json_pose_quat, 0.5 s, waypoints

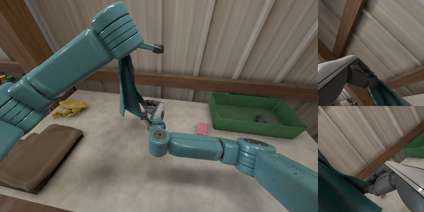R 577 16 212, 76 62 -18, 63 -77 0, 0, tips 15 38 125, 22 51 126, 4 51 125. L 598 77 436, 58 16 -80, -78 -18 -60, 0, tips 14 -38 126, 21 -50 125, 5 -50 126. Base. Head -5 42. Camera 148 -7 579, 74 -6 -67, -9 -100 0
{"right": {"position": [0.577, 0.016, 0.212], "rotation": [0.216, -0.723, -0.257, -0.603], "gripper": 0.000, "thumb": [0.015, 0.038, 0.125], "index": [0.022, 0.051, 0.126], "middle": [0.004, 0.051, 0.125]}, "left": {"position": [0.598, 0.077, 0.436], "rotation": [0.255, -0.746, 0.585, -0.189], "gripper": 0.000, "thumb": [0.014, -0.038, 0.126], "index": [0.021, -0.050, 0.125], "middle": [0.005, -0.050, 0.126]}, "base": [0.000, 0.000, 0.000], "head": [-0.087, 0.732]}

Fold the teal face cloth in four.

{"right": {"position": [0.553, -0.019, 0.219], "rotation": [0.304, -0.675, -0.364, -0.565], "thumb": [0.016, 0.053, 0.120], "index": [0.020, 0.041, 0.122], "middle": [0.004, 0.047, 0.123]}, "left": {"position": [0.578, 0.081, 0.425], "rotation": [0.219, -0.718, 0.625, -0.215], "thumb": [0.017, -0.055, 0.120], "index": [0.021, -0.040, 0.122], "middle": [0.005, -0.045, 0.123]}}
